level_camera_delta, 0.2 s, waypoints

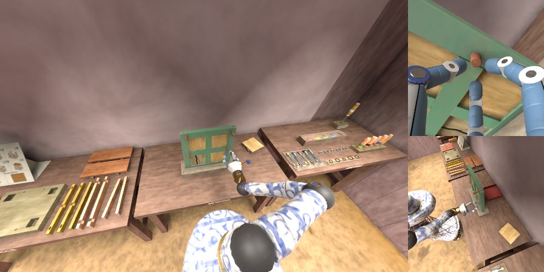R 175 725 600, -17 0 98, 0 100 0, 27, tips 0 -21 146, 19 11 146, -19 11 147. Base. Head -10 43. Camera 937, 0 68 73, 100 0 0

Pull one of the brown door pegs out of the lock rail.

R500500504500500500501t500500500i501500500m500500500 B500500500
